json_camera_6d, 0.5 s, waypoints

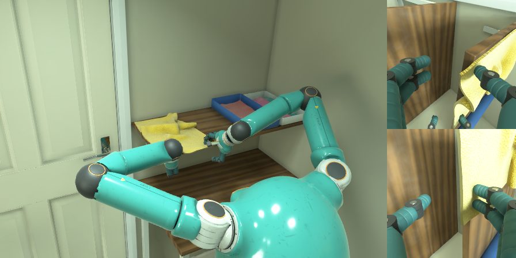R 74 87 1477, -40 34 85, -31 -92 22, 58, tips 0 -38 145, 12 37 147, -12 37 147. L -98 126 1391, -12 25 96, -31 -93 21, 59, tips 0 40 146, 12 -36 147, -12 -36 146. Base. Camera 1069, 4 -89 -46
{"right": {"position": [0.074, 0.087, 1.477], "rotation": [-0.863, 0.177, -0.473, -0.310, -0.925, 0.220], "gripper": 0.058, "thumb": [0.000, -0.038, 0.145], "index": [0.012, 0.037, 0.147], "middle": [-0.012, 0.037, 0.147]}, "left": {"position": [-0.098, 0.126, 1.391], "rotation": [-0.944, 0.272, -0.185, -0.308, -0.929, 0.206], "gripper": 0.059, "thumb": [0.000, 0.040, 0.146], "index": [0.012, -0.036, 0.147], "middle": [-0.012, -0.036, 0.146]}, "base": [0.000, 0.000, 0.000]}

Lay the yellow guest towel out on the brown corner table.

{"right": {"position": [0.069, 0.063, 1.485], "rotation": [-0.864, 0.174, -0.472, -0.309, -0.924, 0.226], "gripper": 0.044, "thumb": [0.000, -0.028, 0.146], "index": [0.012, 0.027, 0.147], "middle": [-0.012, 0.037, 0.147]}, "left": {"position": [-0.095, 0.097, 1.403], "rotation": [-0.931, 0.245, -0.271, -0.307, -0.927, 0.216], "gripper": 0.051, "thumb": [0.000, 0.040, 0.146], "index": [0.012, -0.027, 0.147], "middle": [-0.012, -0.027, 0.147]}, "base": [0.000, 0.000, 0.000]}
